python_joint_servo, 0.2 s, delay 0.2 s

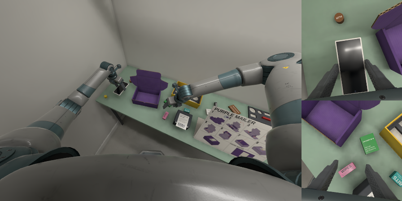R joints 85 34 -125 117 -131 49 -96, 516 -120 124, 20 20 -96, 31 -94 -13, 75. L joints 41 31 -40 78 46 -86 1, 701 302 104, 17 -7 -98, -42 -91 -1, 72. Torso joints 897. Base. Head 3 57. Camera 126 4 808, 54 3 -84, 5 -100 0
right.servo_j([1.477, 0.586, -2.186, 2.047, -2.279, 0.860, -1.673])
right.gripper.move(0.075)
left.servo_j([0.720, 0.547, -0.696, 1.359, 0.805, -1.493, 0.011])
left.gripper.move(0.072)
torso.move(0.897)
base.move(0.000, 0.000, 0.000)
head.move(0.049, 0.999)

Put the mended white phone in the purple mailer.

right.servo_j([1.426, 0.611, -2.197, 1.829, -2.264, 0.661, -2.180])
left.servo_j([0.681, 0.590, -0.756, 1.557, 0.879, -1.535, -0.175])
left.gripper.move(0.069)
torso.move(0.895)
